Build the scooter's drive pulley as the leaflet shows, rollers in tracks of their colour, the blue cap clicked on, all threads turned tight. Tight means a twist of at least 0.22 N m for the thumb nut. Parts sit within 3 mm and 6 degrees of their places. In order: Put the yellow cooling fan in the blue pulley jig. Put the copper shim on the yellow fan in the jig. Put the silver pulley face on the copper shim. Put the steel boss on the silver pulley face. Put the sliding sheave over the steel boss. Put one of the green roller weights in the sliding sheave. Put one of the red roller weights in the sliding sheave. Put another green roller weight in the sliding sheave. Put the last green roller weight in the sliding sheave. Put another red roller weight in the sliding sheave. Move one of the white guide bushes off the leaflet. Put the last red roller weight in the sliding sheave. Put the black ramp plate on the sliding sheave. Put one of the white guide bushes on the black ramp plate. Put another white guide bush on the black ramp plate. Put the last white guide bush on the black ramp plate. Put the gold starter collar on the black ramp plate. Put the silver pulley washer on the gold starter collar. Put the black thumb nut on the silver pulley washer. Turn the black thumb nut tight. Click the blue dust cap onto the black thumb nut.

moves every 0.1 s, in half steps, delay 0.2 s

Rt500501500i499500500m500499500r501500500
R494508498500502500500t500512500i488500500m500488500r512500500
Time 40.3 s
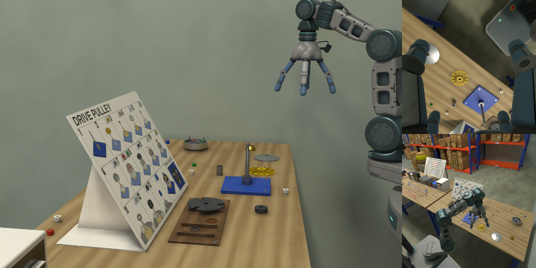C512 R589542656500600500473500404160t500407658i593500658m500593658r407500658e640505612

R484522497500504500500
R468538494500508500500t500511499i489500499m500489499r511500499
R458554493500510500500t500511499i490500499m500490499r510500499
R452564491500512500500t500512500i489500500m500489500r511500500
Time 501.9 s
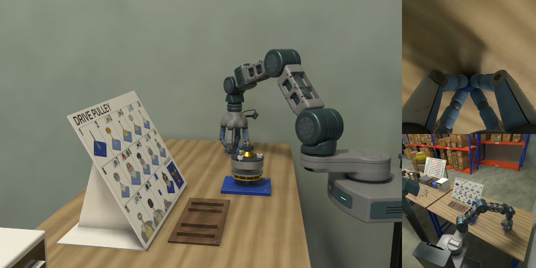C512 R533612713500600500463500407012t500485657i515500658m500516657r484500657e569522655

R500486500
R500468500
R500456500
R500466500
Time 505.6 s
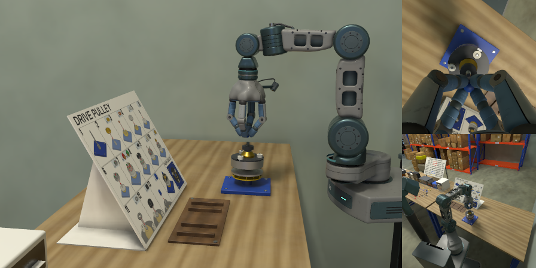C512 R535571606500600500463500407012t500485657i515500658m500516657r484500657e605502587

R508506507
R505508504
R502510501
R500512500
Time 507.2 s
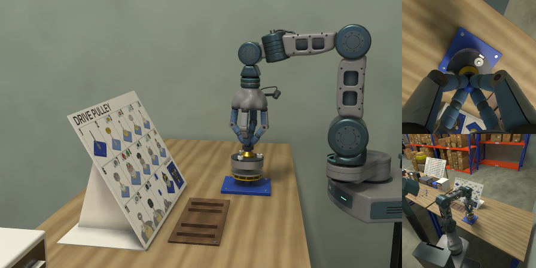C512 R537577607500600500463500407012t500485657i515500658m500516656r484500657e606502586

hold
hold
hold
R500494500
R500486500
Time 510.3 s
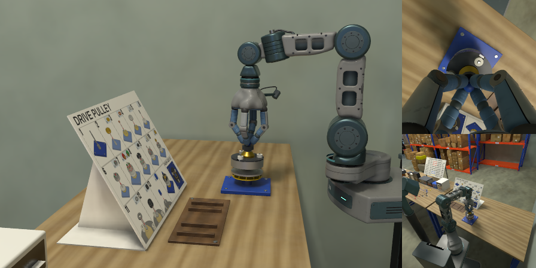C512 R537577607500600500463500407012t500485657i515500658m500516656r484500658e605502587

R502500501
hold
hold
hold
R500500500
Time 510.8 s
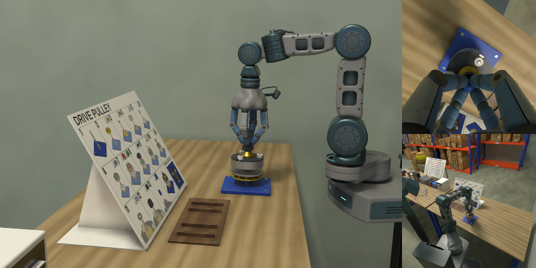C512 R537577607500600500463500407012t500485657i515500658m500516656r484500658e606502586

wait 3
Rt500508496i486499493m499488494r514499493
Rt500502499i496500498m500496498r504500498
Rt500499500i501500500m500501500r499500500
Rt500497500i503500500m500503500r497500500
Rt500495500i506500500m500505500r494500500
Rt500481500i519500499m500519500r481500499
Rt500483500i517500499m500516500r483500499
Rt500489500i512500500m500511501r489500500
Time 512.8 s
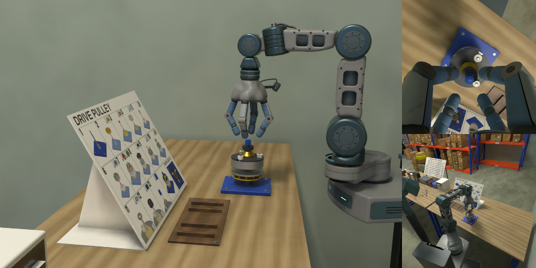C512 R537566607500600500463500407050t500465658i535500658m500534657r465500658e606502587

R498450499
R500456500
R501474503
hold
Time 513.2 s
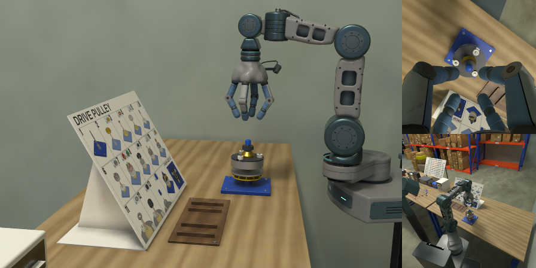C512 R537555607500600500463500407050t500465658i535500658m500534657r465500658e605502588

hold
hold
hold
hold
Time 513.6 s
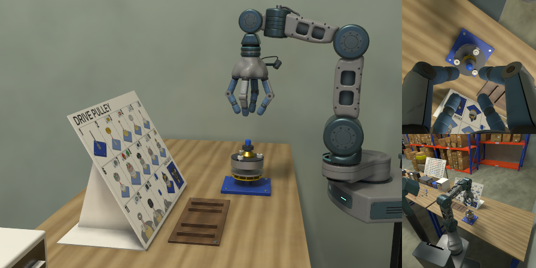C512 R537554607500600500463500407050t500465658i535500658m500534657r465500658e605502588

hold
hold
hold
hold
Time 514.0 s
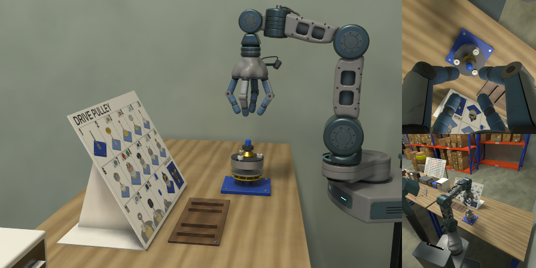C512 R537554607500600500463500407050t500465658i535500658m500534657r465500658e605502588

hold
hold
hold
hold
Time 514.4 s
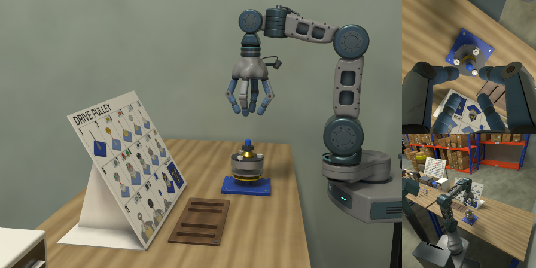C512 R537554607500600500463500407050t500465658i535500658m500534657r465500658e605502588

done
